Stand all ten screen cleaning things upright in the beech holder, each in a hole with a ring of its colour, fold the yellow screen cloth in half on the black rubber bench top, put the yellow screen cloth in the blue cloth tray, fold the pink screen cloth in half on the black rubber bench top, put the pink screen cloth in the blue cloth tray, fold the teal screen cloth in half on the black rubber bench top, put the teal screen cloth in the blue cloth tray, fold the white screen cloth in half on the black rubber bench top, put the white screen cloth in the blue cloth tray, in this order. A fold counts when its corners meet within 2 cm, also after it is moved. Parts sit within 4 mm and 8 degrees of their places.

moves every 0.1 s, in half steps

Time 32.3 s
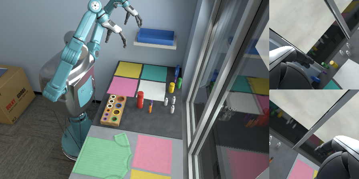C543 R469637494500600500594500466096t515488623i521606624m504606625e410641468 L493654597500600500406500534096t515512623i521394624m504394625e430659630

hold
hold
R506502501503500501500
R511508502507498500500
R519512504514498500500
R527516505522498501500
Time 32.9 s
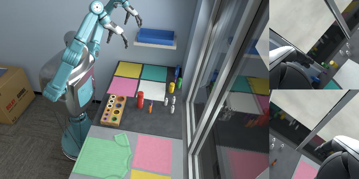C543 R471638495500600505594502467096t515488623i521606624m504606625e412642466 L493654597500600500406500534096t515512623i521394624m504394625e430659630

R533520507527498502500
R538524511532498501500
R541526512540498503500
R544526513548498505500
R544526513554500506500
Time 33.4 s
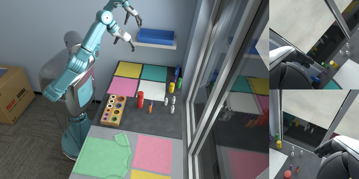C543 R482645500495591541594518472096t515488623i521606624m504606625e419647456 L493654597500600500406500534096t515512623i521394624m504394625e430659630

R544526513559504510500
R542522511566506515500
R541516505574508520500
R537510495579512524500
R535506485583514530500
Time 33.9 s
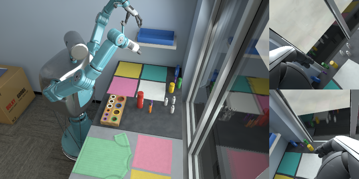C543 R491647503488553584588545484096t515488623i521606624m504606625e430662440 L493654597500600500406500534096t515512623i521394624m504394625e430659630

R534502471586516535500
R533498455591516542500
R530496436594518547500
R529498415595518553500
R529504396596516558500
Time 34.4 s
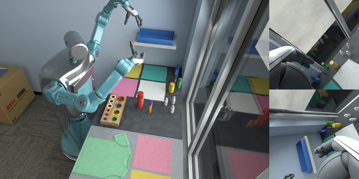C543 R500644491498471596561575524096t515488623i521606624m504606625e434687421 L493654597500600500406500534096t515512623i521394624m504394625e430659630

R527514379597514559500
R523526365598512561500
R516538353599508563500
R507552346599506563500
R499566345596504562500
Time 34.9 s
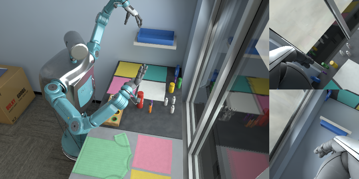C543 R509651448547418533523548585096t515488623i521606624m504606625e423717406 L493654597500600500406500534096t515512623i521394624m504394625e430659630

R489576348596502558500
R480584356594500554500e415584474
R473592368593498553500e411574478
R465596380592498548500e406560482
R457596395589498543500e402548484
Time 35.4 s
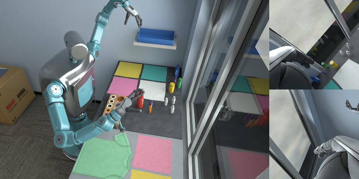C543 R505673413581445479514483598096t515488623i521606624m504606625e399736397 L493654597500600500406500534096t515512623i521394624m504394625e430659630

R453594411584498539500e404534487
R451592427580500537500e407522488
R451588441578500533500
R451584456574502531500
R454580468570502529500
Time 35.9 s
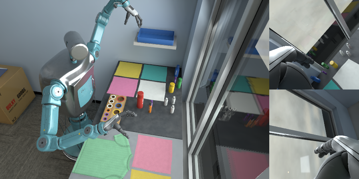C543 R492701393591506459532427560096t515488623i521606624m504606625e375742393 L493654597500600500406500534096t515512623i521394624m504394625e430659630

R456576478565504528500e430484494
R458570486561506525500e437476495
R461564494556508521500e445474495
R464558499551508520500
R469554503545508519500
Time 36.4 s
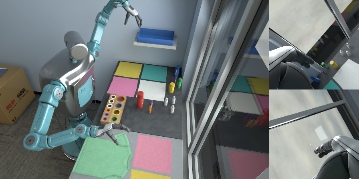C543 R481720391583545467552416516096t515488623i521606624m504606625e360737392 L493654597500600500406500534096t515512623i521394624m504394625e430659630

R471548507541506517500e467474497
R473542510536506515500e473472495
R476536511530508514500e478474495
R480532510525508513500e483480496
R484524508520506509500e489482498
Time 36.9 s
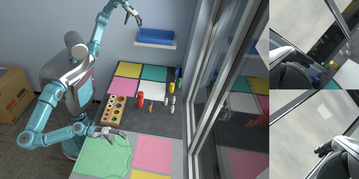C543 R475730393575562477562422491096t515488623i521606624m504606625e353731391 L493654597500600500406500534096t515512623i521394624m504394625e430659630

R488518507516504506500
R492512505510502505500
R495508503
hold
R500500500500500500500
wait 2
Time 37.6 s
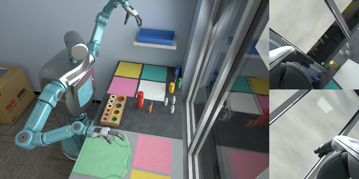C543 R473733394572567481565426483096t515488623i521606624m504606625e352729391 L493654597500600500406500534096t515512623i521394624m504394625e430659630

R500498500 L500498500
R498486501e500510507 L497488502e496488500
R498468501e503514517 L494470502e489468502
R498452501e506506520 L494454502499500498500e486450500
R497446499e508494516 L498446501e488442496
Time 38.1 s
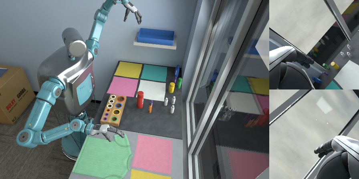C543 R472727394572567481565426483096t515488623i521606624m504606625e352730393 L492648597501600500406501534096t515512623i521394624m504394625e428653630

R500448500e507488515 L502448499e493444493
R502454499e507486515 L503454498e494448494
R502462499e508488516 L503462498e494454499
R502474499e507494522 L504472500e496460505
R503490501e506506520 L504488500501500502500e499476506
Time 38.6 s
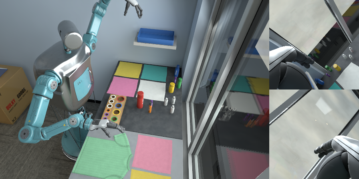C543 R472715394572567481565426483096t515488623i521606624m504606625e354727397 L492636597501600500406501534096t515512623i521394624m504394625e426640629

hold
hold
hold
hold
hold
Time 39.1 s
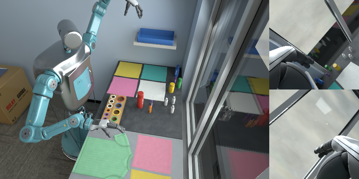C543 R473716394572567481565426483096t515488623i521606624m504606625e355728399 L493636597500600500406500534096t515512623i521394624m504394625e426639629

B500500498
B500500490
B500500480
B500500469
B500500459
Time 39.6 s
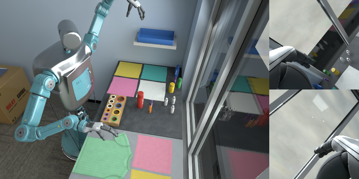C543 R465716389571567477564426480096t515488623i521606624m504606625e348728400 L496636590500600500408500539096t515512623i521394624m504394625e432639626

B500500450
B500500442
B500500435
B500500430
B500500426
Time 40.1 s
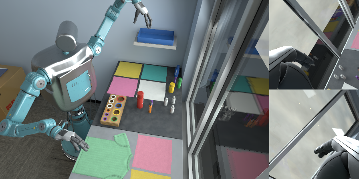C543 R428716369563567460556426464096t515488623i521606624m504606625e320728408 L509636556500600500421500561096t515512623i521394624m504394625e454639610

B500500423
B500500422
B500500422
B500500424
B500500427
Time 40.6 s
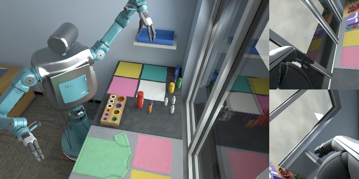C543 R380716360548567443543426449096t515488623i521606624m504606625e288728428 L512636514500600500442500582096t515512623i521394624m504394625e475639582

B500500432
B500500438
B500500446
B500500454
B500500464
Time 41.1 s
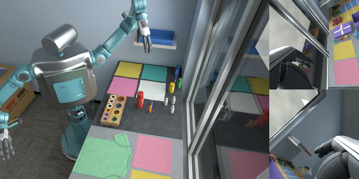C543 R345716361535567434532426441096t515488623i521606624m504606625e269728449 L507636484500600500461500592096t515512623i521394624m504394625e485639557

B500500474
B500500484
hold
hold
B500500500
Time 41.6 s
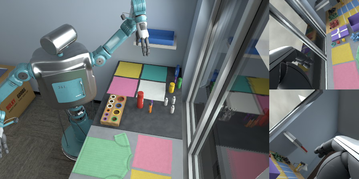C543 R339716363532567433529426440096t515488623i521606624m504606625e265728455 L506636479500600500465500594096t515512623i521394624m504394625e487639551

hold
L506506501
L517514504500498500500
L529524508502496499500
L538532511502494499500
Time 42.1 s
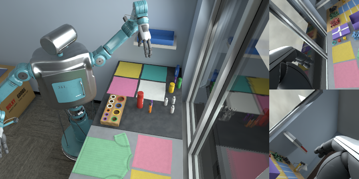C543 R338716363532567433529426440096t515488623i521606624m504606625e265728455 L509639480500600501463500593096t515512623i521394624m504394625e489641551

L545542512502492499500e527540509
L554554513502492499500e533550507
L558564513502492499500e534558509
L560572512501490497500e534566509
L560582509502490496500e535576506
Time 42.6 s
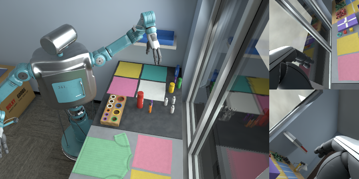C543 R338716363532567433529426440096t515488623i521606624m504606625e265728455 L524656484502600502456499590096t515512623i521394624m504394625e497654554

L557592504502492496500e536586501
L553600497502494496500
L547604489501494494500
L539606480500494493500
L528604470499496491500
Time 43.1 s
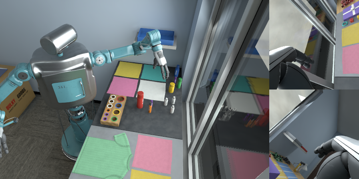C543 R338716363532567433529426440096t515488623i521606624m504606625e265728455 L536680482505600503451500587096t515512623i521394624m504394625e505679553

L516602462496498490500e511612465
L502598451494498490500e503616456
L491590442491498489500e494614445
L484578437491500489500e484608441
L480570439489498490500e474604436
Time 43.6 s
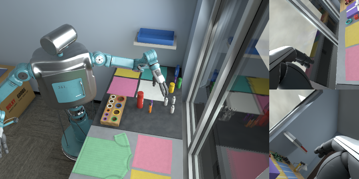C543 R338716363532567433529426440096t515488623i521606624m504606625e265728455 L537706467515599496450511586096t515512623i521394624m504394625e505709540

L483568447489494493500e464602435
L487568456491490496500e454596439
L486568466493488500500e446590442
L482566471494486502500e440582443
L480564475495484503500e434574445
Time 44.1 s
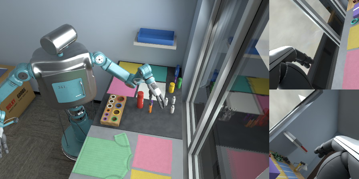C543 R338716363532567433529426440096t515488623i521606624m504606625e265728455 L532723457517598490442519579096t515512623i521394624m504394625e493734524

L476560480496484505500e432564448
L472556485499484506500e430556452
L471552488500484504500e430548457
L469546489500486504500e432540460
L470542493502488506500e437532464
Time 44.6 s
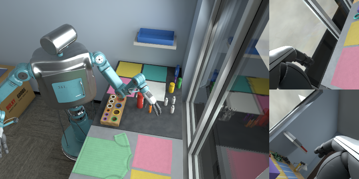C543 R338716363532567433529426440096t515488623i521606624m504606625e265728455 L526736453514598490431517571096t515512623i521394624m504394625e475748511

L470538498503488508500e443524470
L473532498503488508500e448518474
L476526499502490506500e456514478
L478522499500494504500e463512483
L484518501502496503500e474508488
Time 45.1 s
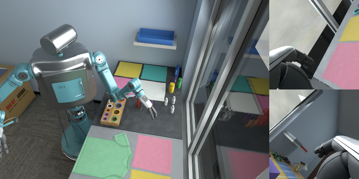C543 R338716363532567433529426440096t515488623i521606624m504606625e265728455 L518745453509599492424512564096t515512623i521394624m504394625e462753505

L490510499502496503500e483504492
L494504499e491500494
hold
hold
hold
B499501500
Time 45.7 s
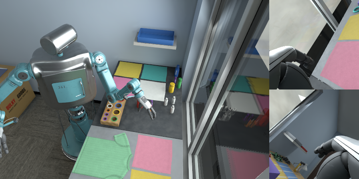C543 R338716363532567433529426440096t515488623i521606624m504606625e265728455 L517746453508599493423510563096t515512623i521394624m504394625e460753503

B494506500
B487513500
B480521501
B473529501
B467535501
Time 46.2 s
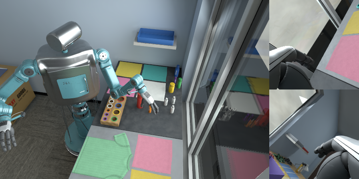C543 R344716373532567433529426440096t515488623i521606624m504606625e271728466 L522746463508599493423510563096t515512623i521394624m504394625e465753514

B462540501
B458544501
B455546501
B454547501
B455548501
